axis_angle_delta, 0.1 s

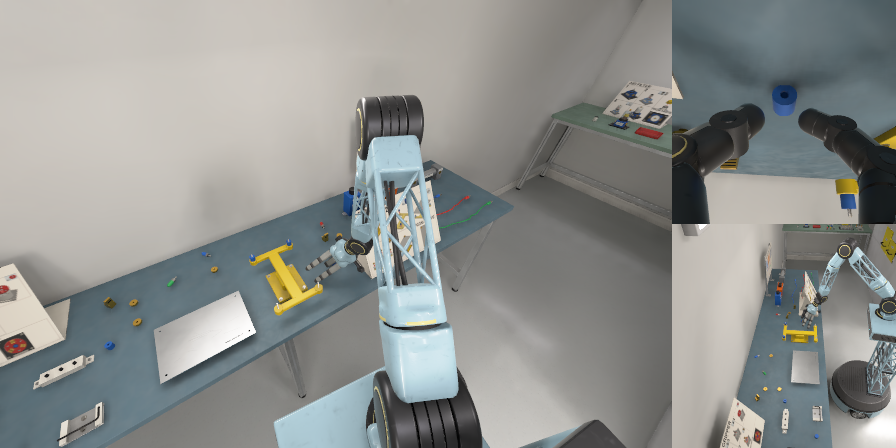R 699 -122 41, 50 18 -85, -32 95 1, 27, tips 0 -28 175, 30 119 162, 0 22 176, -30 122 159. Base. Camera 16 169 928, 67 -30 -68, -40 -92 0

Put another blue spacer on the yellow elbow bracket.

position: 0.0 0.0 -1.5; rotation: -0.72 -0.68 -0.13 0.1; gripper: 3.4; thumb: 0.0 -0.2 0.1; index: 0.0 0.8 -0.7; middle: 0.0 0.5 0.2; ring: 0.0 0.4 -0.2
base: 0.0 0.0 0.0
